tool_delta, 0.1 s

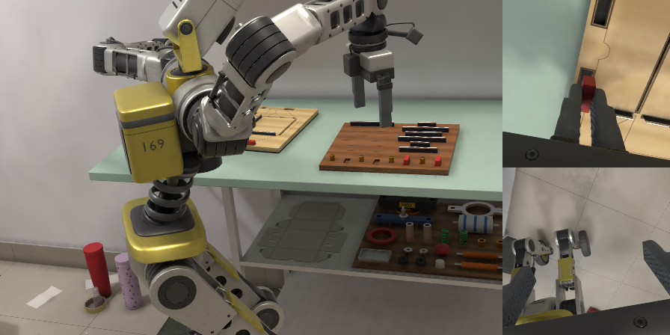R 169 485 1272, 0 100 0, 26 0 -97, 110. L -341 753 2156, 0 100 0, 90 0 -44, 11. Base. Camera 811, -5 41 91, 99 12 0

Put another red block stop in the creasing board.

L500500506500500500489 B500500500
